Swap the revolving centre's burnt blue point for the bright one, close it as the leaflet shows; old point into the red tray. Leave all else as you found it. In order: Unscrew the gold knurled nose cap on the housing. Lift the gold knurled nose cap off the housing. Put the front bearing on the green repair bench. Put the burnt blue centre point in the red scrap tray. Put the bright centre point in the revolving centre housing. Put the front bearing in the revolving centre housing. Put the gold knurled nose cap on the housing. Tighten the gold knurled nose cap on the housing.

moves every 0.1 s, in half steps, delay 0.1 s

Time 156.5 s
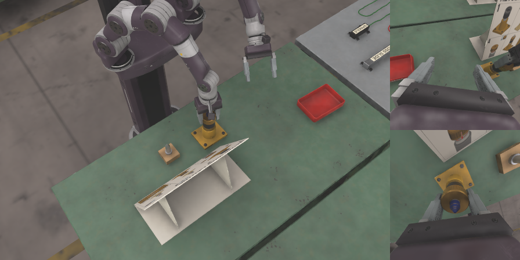C556 R504809470500600500408500460058e466697491 L555784498512564424401500485094e517688562

R498498500500454500500
hold
hold
R498500500500500500510
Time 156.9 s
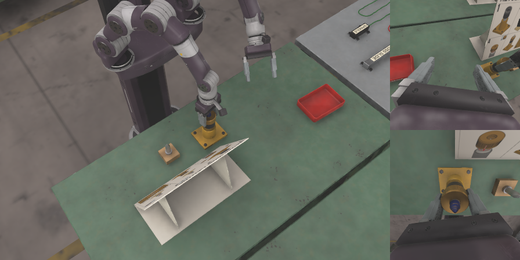C556 R504809470500600500432500426058e466697491 L555784498512564424401500485094e517688562

R498500500500500500508
R497498503500508500500
R497498503500546500500
R498498500500588500500
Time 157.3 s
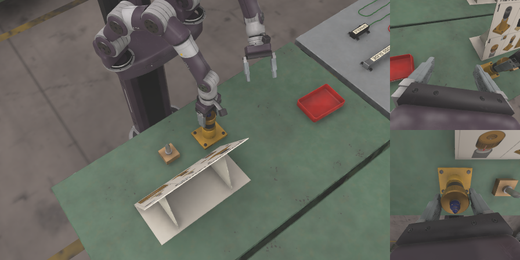C556 R504809470500600500431500428066e466697491 L555784498512564424401500485094e517688562

R498498500500610500500
R498498500500614500500
R498498500500614500500
R498498500498614500500
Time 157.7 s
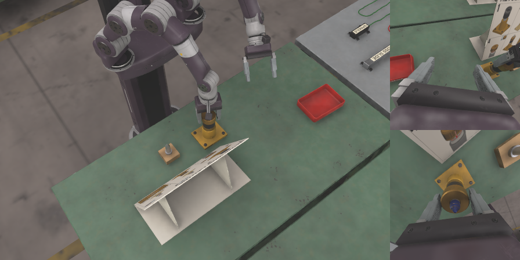C556 R504809470500600500400500491066e466697491 L555784498512564424401500485094e517688562

R496500501498616500500
R496500501500616500500
R498498500500616500500
R498498500500616500500
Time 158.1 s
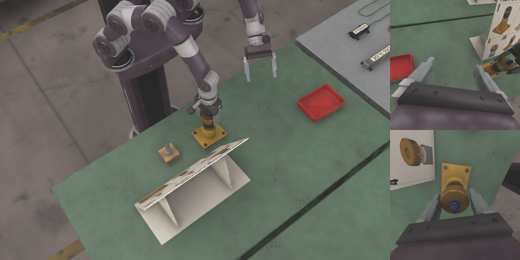C556 R504809470500600500426500567066e466697491 L555784498512564424401500485094e517688562

R498498500500614500500
R498498500500614500500
R498498500500614500500
R497498503500614498500
